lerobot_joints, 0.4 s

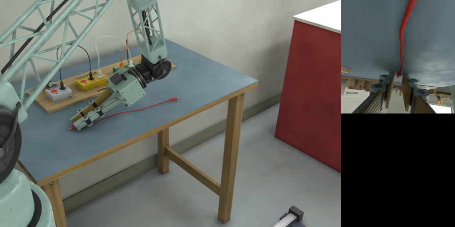R joints -29 68 90 35 83 14, 457 460 24, -89 14 -42, -16 -99 0, 20. Torso joints 222. Camera -51 -632 783, 55 65 -53, 77 -64 0
{"j1.pos": -29.4, "j2.pos": 68.3, "j3.pos": 89.9, "j4.pos": 34.8, "j5.pos": 82.5, "j6.pos": 13.5, "grip.pos": 11, "t1.pos": 221.6}

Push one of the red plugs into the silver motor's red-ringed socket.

{"j1.pos": -29.4, "j2.pos": 68.1, "j3.pos": 90.2, "j4.pos": 34.9, "j5.pos": 82.1, "j6.pos": 13.6, "grip.pos": 6, "t1.pos": 221.5}
